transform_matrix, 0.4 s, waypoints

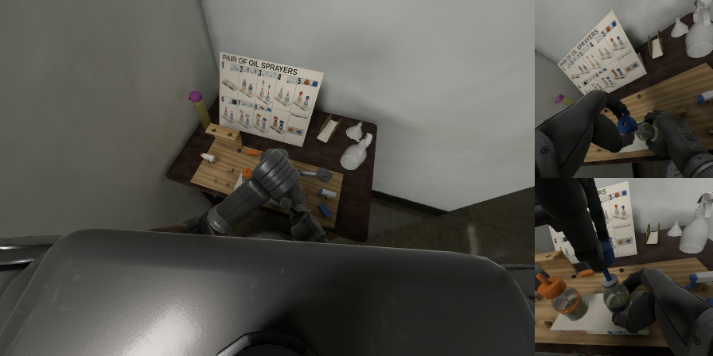R 308 -18 811, 36 64 -67, 87 -49 0, 39, tips 15 18 125, 24 73 126, 7 72 125, -10 42 56, -22 41 52. L 310 -14 931, -2 2 -100, -100 -1 2, 29, tips 15 -24 124, 24 -68 126, 6 -68 125, -10 -43 56, -21 -42 51. Base. Head 4 64. Camera 54 3 1427, 44 3 -90, 6 -100 0
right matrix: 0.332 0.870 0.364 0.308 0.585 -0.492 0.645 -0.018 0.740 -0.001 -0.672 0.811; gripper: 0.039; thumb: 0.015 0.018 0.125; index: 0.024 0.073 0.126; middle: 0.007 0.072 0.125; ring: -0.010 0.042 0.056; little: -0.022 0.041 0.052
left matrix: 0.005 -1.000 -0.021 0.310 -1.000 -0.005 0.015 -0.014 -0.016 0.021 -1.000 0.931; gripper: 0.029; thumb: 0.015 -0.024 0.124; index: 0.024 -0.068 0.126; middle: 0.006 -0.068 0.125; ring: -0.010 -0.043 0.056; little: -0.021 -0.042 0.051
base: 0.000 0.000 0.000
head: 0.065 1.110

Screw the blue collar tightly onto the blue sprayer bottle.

right matrix: 0.331 0.870 0.365 0.308 0.584 -0.493 0.645 -0.018 0.741 -0.001 -0.672 0.810; gripper: 0.025; thumb: 0.019 0.061 0.109; index: 0.021 0.049 0.119; middle: 0.006 0.050 0.116; little: -0.021 0.040 0.052
left matrix: 0.005 -1.000 -0.010 0.309 -1.000 -0.005 0.008 -0.013 -0.008 0.010 -1.000 0.922; gripper: 0.014; thumb: 0.015 -0.033 0.122; index: 0.023 -0.064 0.125; middle: 0.006 -0.063 0.123
